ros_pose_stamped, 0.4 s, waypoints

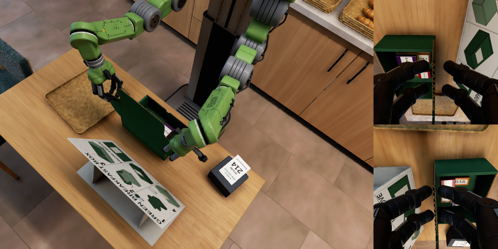R 585 -83 214, 0 32 -95, -100 0 1, 6, tips 18 -12 144, 18 10 143, -18 10 143, -18 -11 143. L 586 234 214, 0 -32 -95, 100 -1 0, 18, tips 18 17 146, 18 -17 146, -18 -17 146, -18 17 146. Base. Camera 911 427 1084, -43 -22 -88, -64 76 12
right_pose: {position: {x: 0.5850, y: -0.0831, z: 0.2136}, orientation: {x: -0.696, y: 0.699, z: 0.117, w: 0.114}}
right_gripper: {position: 0.0063}
right_thumb: {thumb_x: 0.0184, thumb_y: -0.0121, thumb_z: 0.1443}
right_index: {index_x: 0.0184, index_y: 0.0102, index_z: 0.1433}
right_middle: {middle_x: -0.0184, middle_y: 0.0103, middle_z: 0.1433}
right_ring: {ring_x: -0.0184, ring_y: -0.0106, ring_z: 0.1434}
left_pose: {position: {x: 0.5858, y: 0.2341, z: 0.2143}, orientation: {x: 0.699, y: 0.695, z: -0.117, w: 0.116}}
left_gripper: {position: 0.0181}
left_thumb: {thumb_x: 0.0184, thumb_y: 0.0172, thumb_z: 0.1463}
left_index: {index_x: 0.0184, index_y: -0.0169, index_z: 0.1463}
left_middle: {middle_x: -0.0184, middle_y: -0.0169, middle_z: 0.1463}
left_ring: {ring_x: -0.0184, ring_y: 0.0168, ring_z: 0.1463}
base: {forward: 0.0000, left: 0.0000, turn_left: 0.000}

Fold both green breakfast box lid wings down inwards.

right_pose: {position: {x: 0.5847, y: -0.0779, z: 0.1995}, orientation: {x: -0.696, y: 0.699, z: 0.115, w: 0.115}}
right_gripper: {position: 0.0000}
right_thumb: {thumb_x: 0.0184, thumb_y: -0.0008, thumb_z: 0.1397}
right_index: {index_x: 0.0184, index_y: -0.0049, index_z: 0.1363}
right_middle: {middle_x: -0.0184, middle_y: -0.0037, middle_z: 0.1363}
right_ring: {ring_x: -0.0184, ring_y: 0.0035, ring_z: 0.1363}
left_pose: {position: {x: 0.5860, y: 0.2294, z: 0.2012}, orientation: {x: 0.699, y: 0.695, z: -0.116, w: 0.117}}
left_gripper: {position: 0.0000}
left_thumb: {thumb_x: 0.0184, thumb_y: 0.0044, thumb_z: 0.1418}
left_index: {index_x: 0.0184, index_y: 0.0010, index_z: 0.1389}
left_middle: {middle_x: -0.0184, middle_y: 0.0010, middle_z: 0.1389}
left_ring: {ring_x: -0.0184, ring_y: -0.0011, ring_z: 0.1389}
base: {forward: 0.0001, left: 0.0000, turn_left: 0.000}
